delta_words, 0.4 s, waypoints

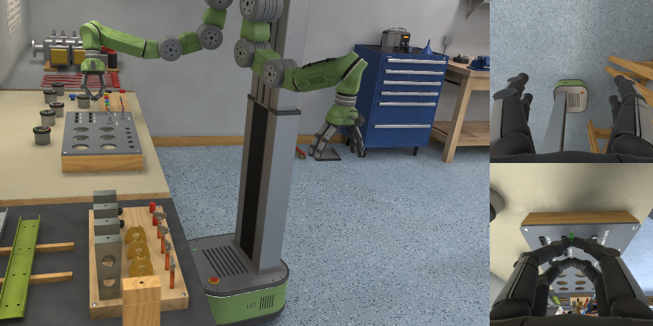R -551 518 1854, 10 94 -32, 96 0 29, 0, tips 18 -7 145, 18 8 146, -18 4 145, -18 -4 145. L 315 479 1332, 0 100 0, -92 0 -39, 126, tips 18 74 147, 18 -74 147, -18 -74 147, -18 74 147. Base. Camera 647, 3 37 93, 100 -9 0

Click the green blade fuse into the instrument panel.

R left 1 down 7 near 48 tipaway 0t500533476i500453458m500455459r500545459 L right 0 B500500500
